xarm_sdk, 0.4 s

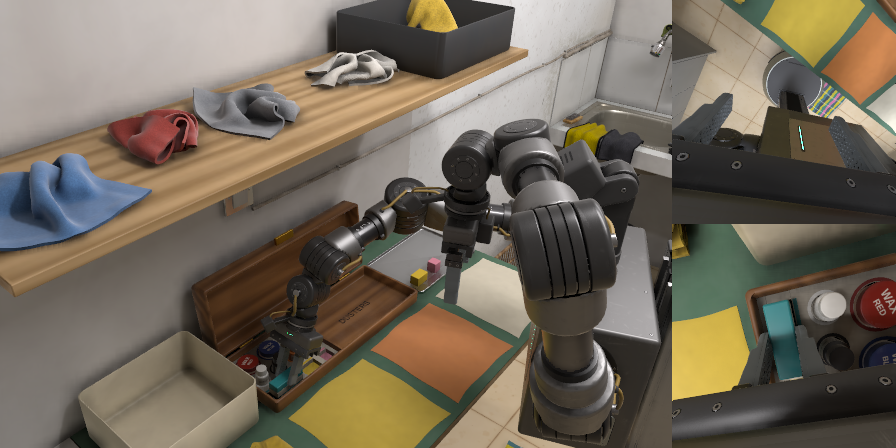R 626 85 49, 14 35 -93, 93 -38 0, 27. L 275 156 455, 0 0 -100, 1 -100 0, 110. Base. Camera 188 1019 1060, 28 -81 -52, -94 -33 0
right.set_servo_cartesian([626.1, 85.5, 49.4, 180.0, -22.0, 67.8])
right.set_gripper_position(210)
left.set_servo_cartesian([274.5, 156.4, 454.5, 179.8, 0.1, 0.3])
left.set_gripper_position(850)
base.move(0.0, 0.0, 0.0)

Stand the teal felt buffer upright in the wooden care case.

right.set_servo_cartesian([625.9, 85.5, 47.3, 179.9, -22.0, 67.8])
right.set_gripper_position(166)
left.set_servo_cartesian([274.4, 156.4, 454.5, 179.8, 0.1, 0.3])
